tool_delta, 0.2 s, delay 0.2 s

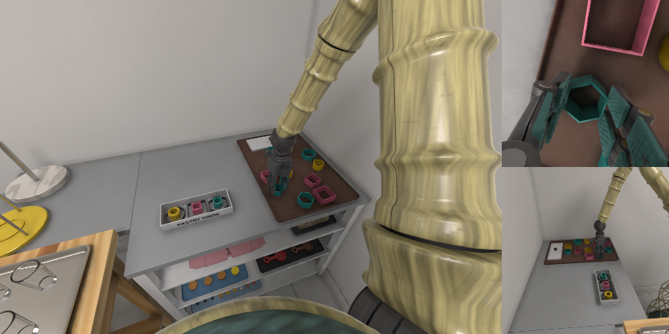R 111 594 563, 0 100 -2, 93 0 38, 43. Base. Head -24 41. Camera 1479, 0 66 75, 100 0 0

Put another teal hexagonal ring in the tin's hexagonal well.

R500495470500500500496 B500500500
